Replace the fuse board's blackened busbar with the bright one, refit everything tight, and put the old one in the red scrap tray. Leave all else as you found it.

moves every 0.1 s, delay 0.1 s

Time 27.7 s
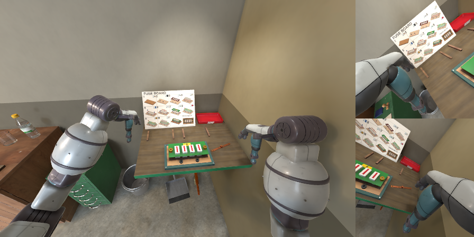C537 R581612344500600501507499600119t521486652i530630654m506630655e587651255 L435616376500600501493501400119t521513652i530370654m506370654e380630274

hold
R500494500e508494498 L500494500e498494500
R500484501501500500500e521482494 L500483501501500500500e496483500
R501477501502500500500e528471489 L500475501502500500500e495474498
R501483499e528471483 L501483499e495475494
R500497498499500500500e527479481 L500498498499500500500e496484492
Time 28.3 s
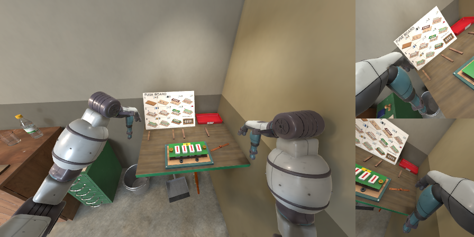C537 R581610350500600503507497600119t521486652i530630654m506630655e598647258 L435614382500600503493503400119t521513652i530370654m506370654e379627279

R500506498498500501500e520489486 L499507499498500500500e497494494
R500507500e510498494 L499508500
Re502500500 L500501501
hold
hold
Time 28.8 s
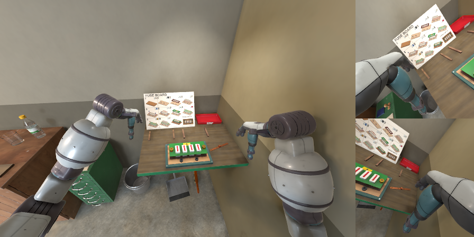C537 R582613351499600501507499600119t521486652i530630654m506630655e603646255 L435617383500600501493501400119t521513652i530370654m506370654e378627279

B500501500
B501504500
B503510501
B506515502
B507520502
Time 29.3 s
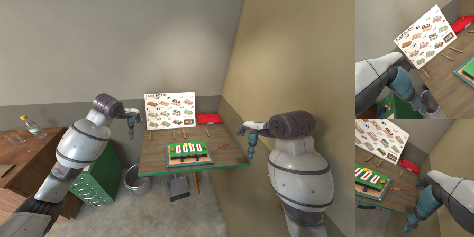C537 R581614352499600501507499600119t521486652i530630654m506630655e602646256 L435617383500600501493501400119t521513652i530370654m506370654e377628280

B509525502
B510529503
B511532503
B511534503
B512536503
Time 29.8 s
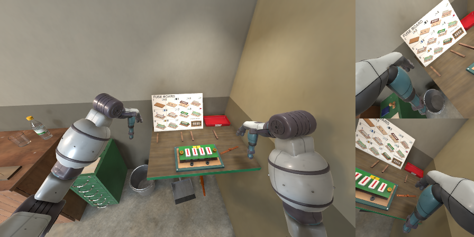C537 R581613351499600501507499600119t521486652i530630654m506630655e603646255 L435617383500600501493501400119t521513652i530370654m506370654e378627279

B513538504
B513539504
B513538504
B513537504
B512536504
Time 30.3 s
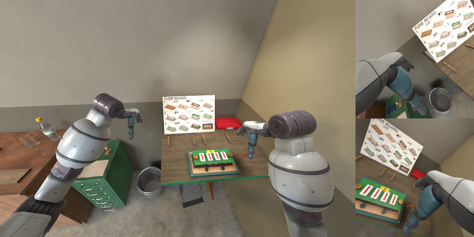C537 R582613351499600501507499600119t521486652i530630654m506630655e604646255 L435617383500600501493501400119t521513652i530370654m506370654e379627279

B511534503
B511531503
B510527503
B508523502
R502500500500500500500 B506518501
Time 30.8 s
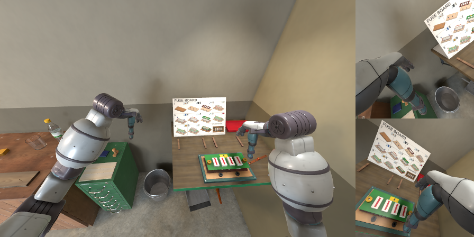C537 R582613351499600501507499600119t521486652i530630654m506630655e604646255 L436617383500600501493501400119t521513652i530370654m506370654e379627279

B504513501
B503508501
R501500499
hold
hold
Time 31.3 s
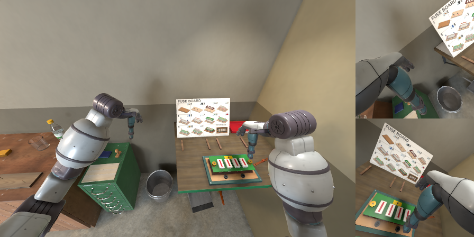C537 R582613351499600501507499600119t521486652i530630654m506630655e604646255 L435617383500600501493501400119t521513652i530370654m506370654e379627279

hold
hold
R499500500
hold
hold
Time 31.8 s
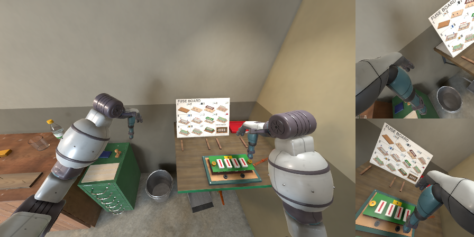C537 R582613351499600501507499600119t521486652i530630654m506630655e604646255 L435617383500600501493501400119t521513652i530370654m506370654e378627279

hold
hold
Ri501500500m501500500
Ri503500500m502500500
Rm503500500
Ri503501500
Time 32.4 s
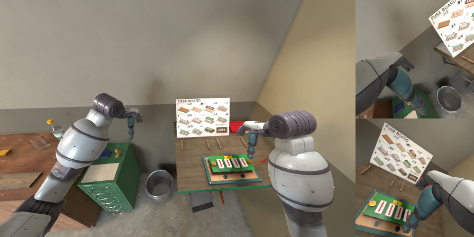C537 R582613351499600501507499600119t521486652i532629654m508630655e603646255 L435617383500600501493501400119t521513652i530370654m506370654e378627279

hold
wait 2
R501500500i500497501
R505500500500498500500t500503501i500494501m500496500e509496496
R510501500500495500500t500507501i500491501m500493500e519493492
R514507499500494500500t500510501i500490500m500490500e525491484
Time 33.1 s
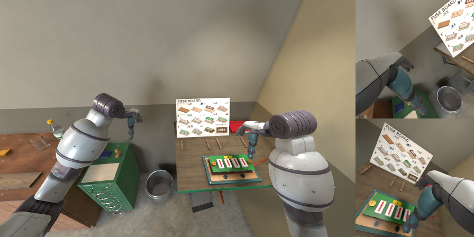C537 R583613352500600501505499600119t521488652i534625655m509628654e607644254 L435617383500600501493501400119t521513652i530370654m506370654e379627279

R516515499499495500500t500511501i500490500m500489500e520496479
R514521499500496500500t500510500i500490500m500489500
R511526499500496500500t500511500i500489500m500489500
R508529499500497500500t500511500i500490500m500489500
R506528500500498500500t500504500i500496500m500495500
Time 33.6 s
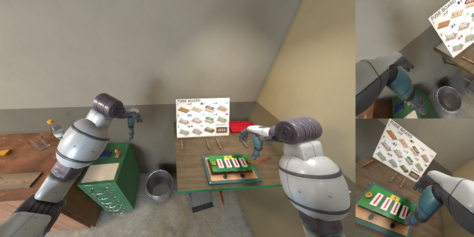C537 R590623351500600500496500600085t522505653i534609655m509611654e613645242 L435617383500600501493501400119t521513652i530370654m506370654e378628279

R504528499500498500500t500504500i500497500m500495500
R503527499t500503500i500499500
R502523500
R501519500500499500500t500505500i500496500m500497500
R500516500t499500500i500499500m500499500
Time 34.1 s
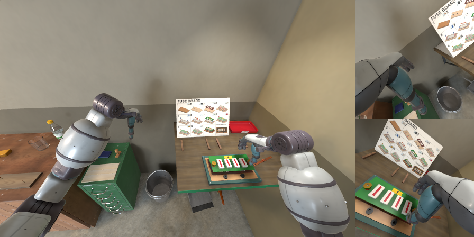C537 R591636351500600500494500600074t522511653i534605655m509605655e611647234 L435617383500600501493501400119t521513652i530370654m506370654e378627279

R500514500t500503500i500498500m500498500
R500508500t500499500i500502500m500501500
hold
hold
hold
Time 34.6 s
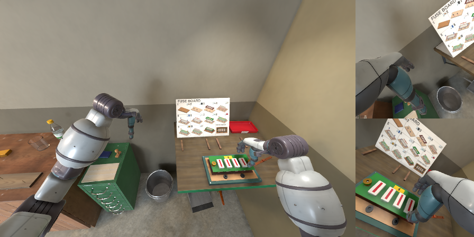C537 R592641351500600500493500600072t521512653i534604655m509604654e611648231 L435617383500600501493501400119t521513652i530370654m506370654e378627279

R501504498t500501500i500499500m500498500
R502508496t500500499i500501500m501500500
R502511496t500509500i500496500m500496500
R501509498t500501500i500499500m500499500
R500506500t500502500i500496500m500497500
Rt501511499i500494500m500494499
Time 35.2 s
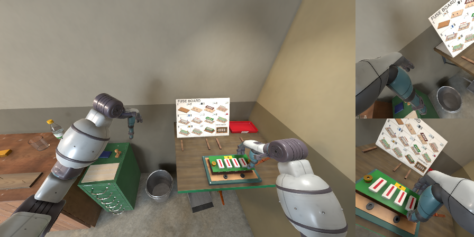C537 R592645350500600500493500600065t521516653i534602655m509602655e610649228 L435617383500600501493501400119t521513652i530370654m506370654e378628279

Rt500501500i500499500m500499500
Rt500499500i500499500m500499500
R500501500i500502500m500502501
R500505499e495503497
R500509499
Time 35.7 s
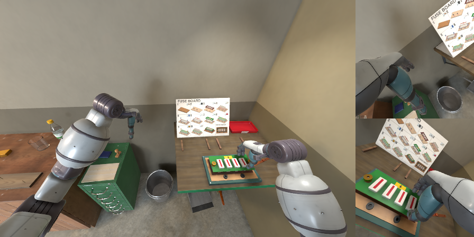C537 R592646350500600500493500600062t521517653i534600655m509600655e609649228 L435617383500600501493501400119t521513652i530370654m506370654e378627279

R500512499
R500511500
R500509500
R500506500
R500503500
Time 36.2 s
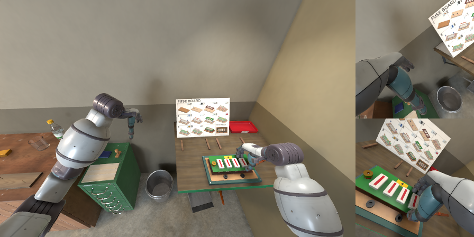C537 R592651350500600500493500600063t521516653i534600655m509600655e608650225 L435617383500600501493501400119t521513652i530370654m506370654e378627279

hold
hold
R500500500m500500499
R501498500t500502500i500498500m500498500
Rt500506500i500495500m500495500
Rt500505500
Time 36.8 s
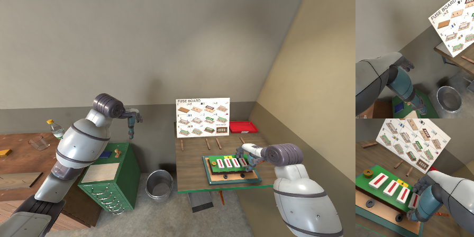C537 R592651350500600500493500600062t521517653i534599655m509599654e608650225 L435617383500600501493501400119t521513652i530370654m506370654e378627279

Rt500504500i500495500m500495500
Rt500504500i500500499m500500499
R500500500i500501500m500501500
Rt500503500
Rt500504500i500496500m500496500
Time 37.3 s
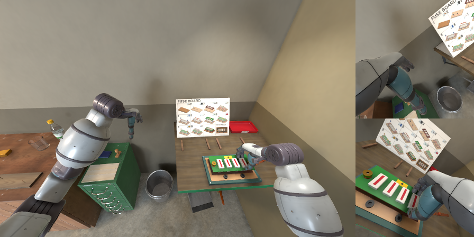C537 R592651350500600500493500600054t522523653i534598655m509598654e608650225 L435617383500600501493501400119t521513652i530370654m506370654e378627279

Rt501517497i499489499m500488498
Rt502530492i498482497m499482495
R499500499501500500500t503534490i498482496m499482494
R499499497506500500500t503535490i498480496m499480494
R500497495512500501500
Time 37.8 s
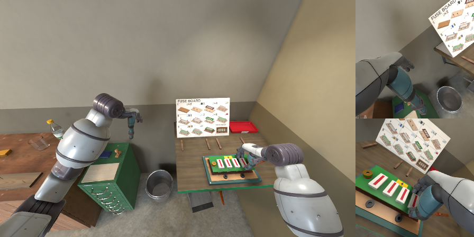C537 R592650350500600503493497600048t521525653i533595654m509595654e607651223 L435617383500600501493501400119t521513652i530370654m506370654e378627279

R500497493515500501500m500481495
R500496492516499501500
R500497492516499501500
R500496493516500501500
R500495496
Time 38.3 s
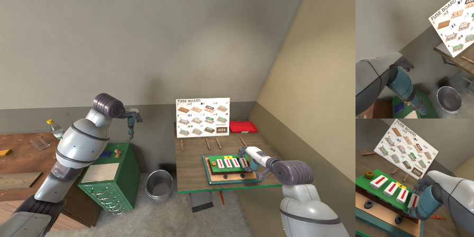C537 R593649347498596529493471595048t522526653i533595655m509595655e600654205 L435617383500600501493501400119t521513652i530370654m506370654e378627279

R499495500501500500500
R499494505492500500500
R500494509485500499500e518495542
R500492510481500499500
R501492508481500499500
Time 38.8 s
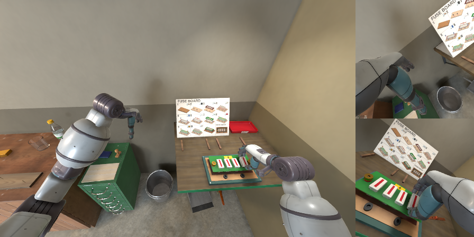C537 R592646349499599514493486599048t522525653i533594655m509594655e605652217 L435617383500600501493501400119t521513652i530370654m506370654e378627279

R501494504488500499500
hold
hold
R500499499500500500500
hold
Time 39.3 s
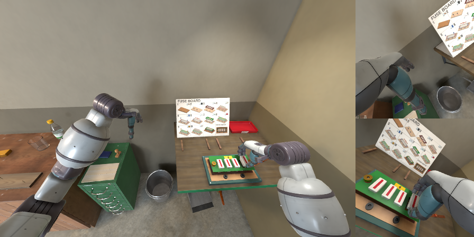C537 R592644350500600504492496600048t522525653i533594655m509594655e609649226 L435617383500600501493501400119t521513652i530370654m506370654e378627279

R499498500
R495488500
R488478499
R472477496499500500500
R455484494
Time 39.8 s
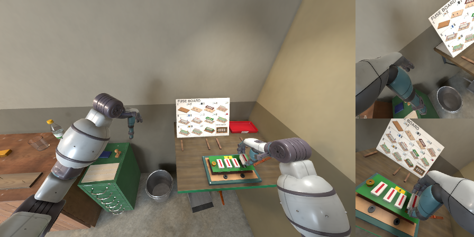C537 R587637349500600503492497600048t522525653i533594655m509594655e609649230 L435617383500600501493501400119t521513652i530370654m506370654e378627279

R447490493
R445494493499500500500e476510517
R445498492498500500500e473511516
R445501493
R446504493
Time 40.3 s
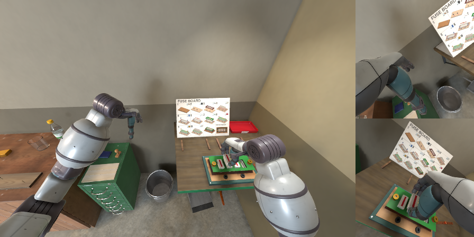C537 R559635344500600501493499600048t522525653i533594655m509594655e597654238 L435617383500600501493501400119t521513652i530370654m506370654e378627279

R446508492499500500500
R446511492
R447514493499499501500
R450521493498499501500
R455527493
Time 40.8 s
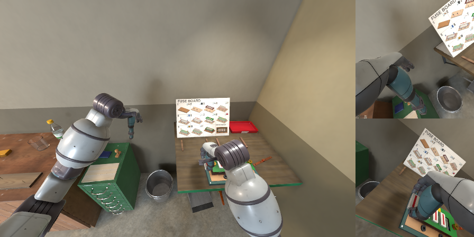C537 R531641341500600499492501600048t522525653i533594655m509594655e582658240 L435617383500600501493501400119t521513652i530370654m506370654e378627279

R467533495
R481535496
R492530498
R498521499
R501511500
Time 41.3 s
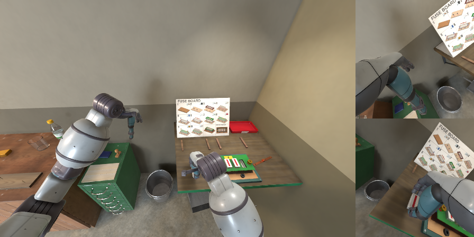C537 R521656339500600499492501600048t522525653i533594655m509594655e578661231 L435617383500600501493501400119t521513652i530370654m506370654e378627279

R501504500
hold
hold
Rt501518497i500491499m499490498
R500500500t499500500i500499500m500499500
Rt500499500i500501500m500501500
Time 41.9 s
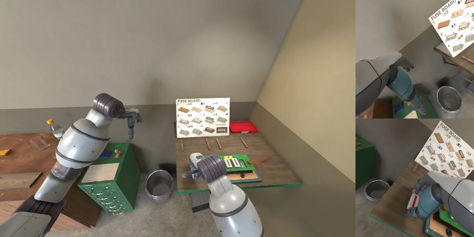C537 R521657339500600499492501600050t521524653i534595655m509595655e578661230 L435617383500600501493501400119t521513652i530370654m506370654e378627279

hold
Rt501501500i500501500m500501500
Rt501500500i500501500m500501500
Rt500496500i500505500m500505500
Rt500492500i500508500m500507500
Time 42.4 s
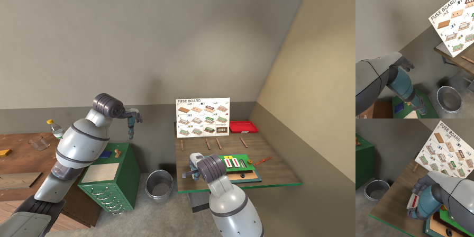C537 R521657339500600499492501600055t522522653i534597655m509598655e578661230 L435617383500600501493501400119t521513652i530370654m506370654e378627279

Rt500493500i500505500m500504500
Rt500497500i500501500
Ri500498500m500498500
R500499500i500497500m500498500
R501493500
R502482501
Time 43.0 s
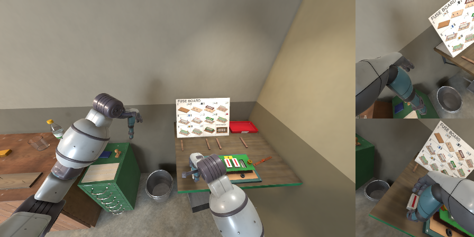C537 R521657339500600499492501600064t522516653i534600655m509600655e578661231 L435617383500600501493501400119t521513652i530370654m506370654e378627279

R510473502
R524470505
R538474507
R545480507
R548485507
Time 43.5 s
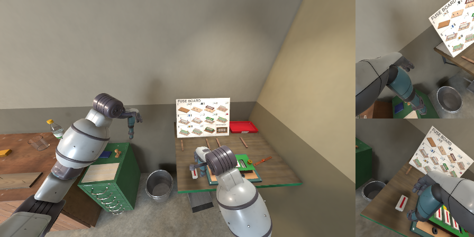C537 R533644341500600499492501600063t522516653i534600655m509600655e585658237 L435617383500600501493501400119t521513652i530370654m506370654e378627279

R548489508
R549491508
R549493508
R549494508501501499500
R550496507
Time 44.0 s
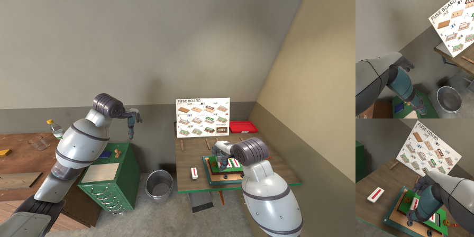C537 R558639345499600499492501600063t522516653i534600655m509600655e599653236 L435617383500600501493501400119t521513652i530370654m506370654e378627279

R550497507
R550497507
R539506506
R520522503
R505530501
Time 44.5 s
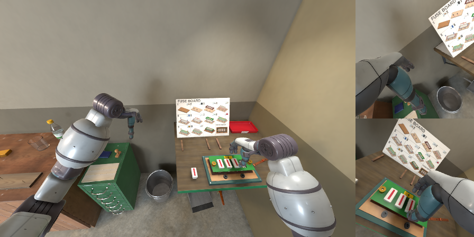C537 R581640349500600500493500600063t522516653i534600655m509600655e608649231 L435617383500600501493501400119t521513652i530370654m506370654e378628279

R499526500
R498516500501500500500
R499508499
hold
hold
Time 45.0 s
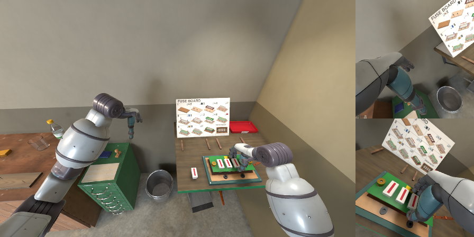C537 R581649349500600500493500600063t522516653i534600655m509600655e607651226 L435617383500600501493501400119t521513652i530370654m506370654e378627279

hold
R499502501
R499503502t500501500i500498500m500498500
Rt500504500i500495500m500494500
R500501501t500505500i500495500
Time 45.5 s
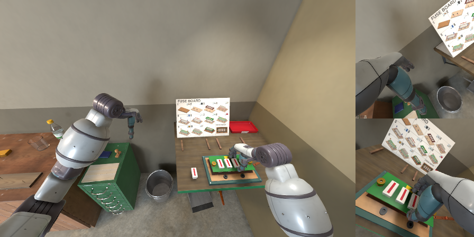C537 R581650349500600500493500600060t522517653i534598655m509598655e607651226 L435617383500600501493501400119t521513652i530370654m506370654e378627279

Ri500495500m500494500
R500500500t500504500i500494500m500498500
Rt500504500i500499500m500500499
Rt500500499i500499500m500498500
Rt501512498i499493499m500492498
Rt502526494i499485497m499485496
Rt503536491i498480496m499481494
R500500499501500500500
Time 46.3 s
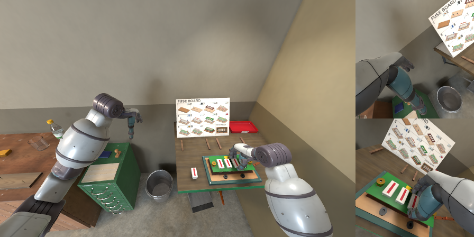C537 R581650349500600500493500600049t522523653i534593655m509593654e607651226 L435617383500600501493501400119t521513652i530370654m506370654e378627279

R500498497506500500500t503535491i498480496m499481494
R500497495511500501500i498481496e490506473
R499497493514500501500
R500497492516500501500
R500497492517500501500
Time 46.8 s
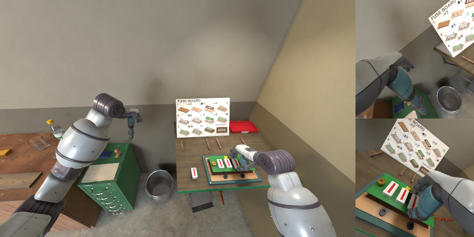C537 R581650348499599515493485599048t521524653i533593655m509593654e602653213 L435617383500600501493501400119t521513652i530370654m506370654e378627279

R500497492516500501500
R500496495
R500495500501500500500
R500493505492500500500
R500493508485500499500
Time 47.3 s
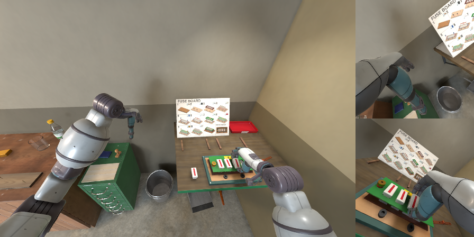C537 R581647347498596529493471595048t522523653i533592655m509592654e601654207 L435617383500600501493501400119t521513652i530370654m506370654e378628279

R500492509481500498500
R501492508481500498500
R501493505488500499500
hold
hold
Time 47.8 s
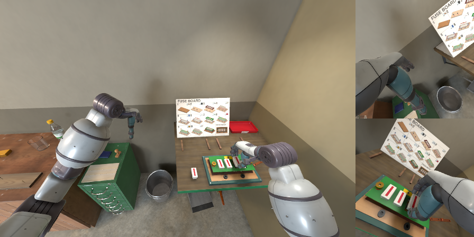C537 R581644349500600504493496600048t522523653i533592655m509592654e608650227 L435617383500600501493501400119t521513652i530370654m506370654e378627279

hold
hold
hold
hold
hold
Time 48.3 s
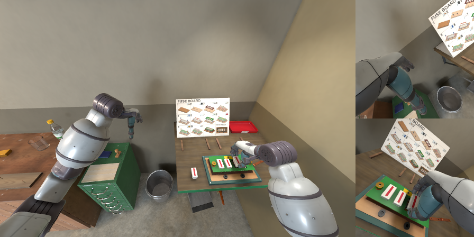C537 R581644349500600504493496600048t522523653i533592655m509592654e608650227 L435617383500600501493501400119t521513652i530370654m506370654e378627279

R500500500
hold
hold
hold
R504490499499500500500
R511480498
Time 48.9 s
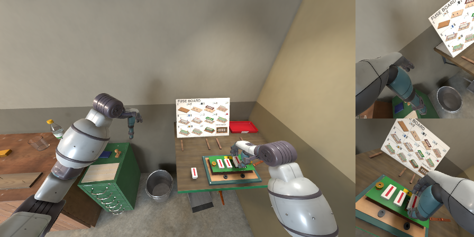C537 R582643349500600503493497600048t522523653i533592655m509592654e608650228 L435617383500600501493501400119t521513652i530370654m506370654e378627279

R526477496499500500500e514491505
R539484492e518490497
R546491490498500500500e521489489
R548500490498500500500e520489485
R548506491498500500500e515490482
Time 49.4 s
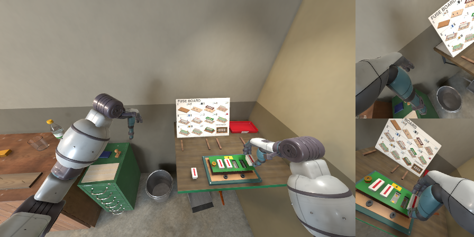C537 R601636345500600501492499600048t522523653i533592655m509592654e618644225 L435617383500600501493501400119t521513652i530370654m506370654e378627279

R545516491e511493479
R539525493499500500500e506497478
R531533494e500501479
R518535496499500499500t502535491m499482495e495504483
R508533498e492505487
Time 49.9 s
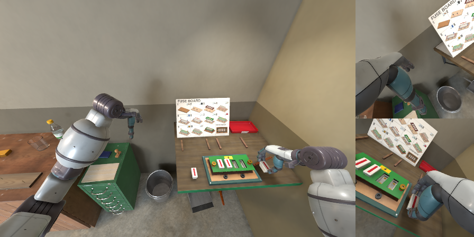C537 R619649342499600499492501600048t522523653i533592655m509592654e620643215 L435617383500600501493501400119t521513652i530370654m506370654e378627279

R501526499
R499518500
R499509500500500500500
hold
hold
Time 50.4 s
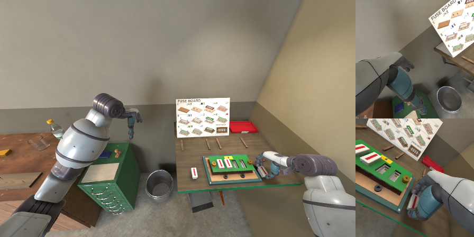C537 R619658342500600498492502600048t521523653i533592655m509592655e617645212 L435617383500600501493501400119t521513652i530370654m506370654e378627279

R500500500
Rt502527494i499485497m500486496
Rt500509499i500495499m500495499
Rt500499500i500501500m500501500
hold
Ri500501500m500501500
Rt500500499i500501500m500501500
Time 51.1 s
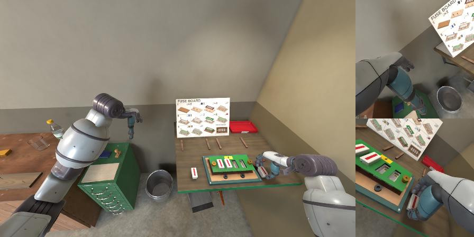C537 R619658342500600498492502600053t521521653i533594655m509594655e617645212 L435617383500600501493501400119t521513652i530370654m506370654e378627279

Rt500498500i500503500m500503500
Rt500494500i500507500m500507500
hold
Rt500497500i500503500m500503500
hold
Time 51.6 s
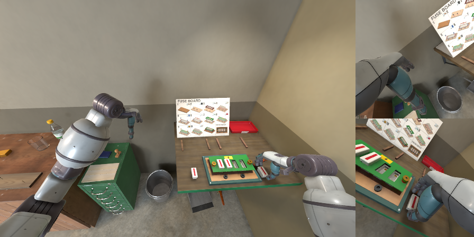C537 R619658342500600498492502600064t521516653i533600655m509601655e617645212 L435617383500600501493501400119t521513652i530370654m506370654e378627279

Rt500501500i500499500m500499500
R500497500
R500487500
R498475501
R487467503
R474465504
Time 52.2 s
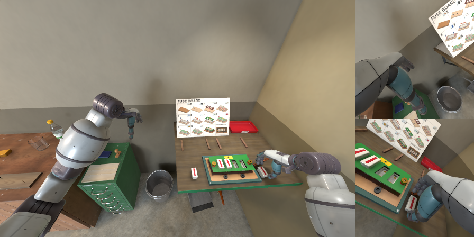C537 R619651342500600499492501600063t521516653i533600655m509600655e620643215 L435617383500600501493501400119t521513652i530370654m506370654e378627279

R462471505500500500500e495503521
R455479507
R451486507
R450490507500500500500
R450494508
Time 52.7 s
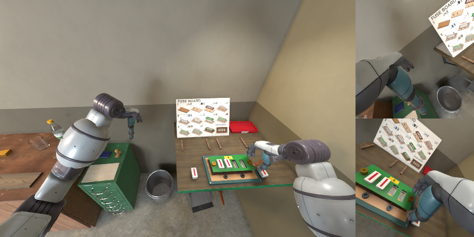C537 R597639345500600499492501600063t521516653i533600655m509600655e616646227 L435617383500600501493501400119t521513652i530370654m506370654e378627279

R449496508e478511522
R449500508501500501500
R452504507
R468517504
R485527502
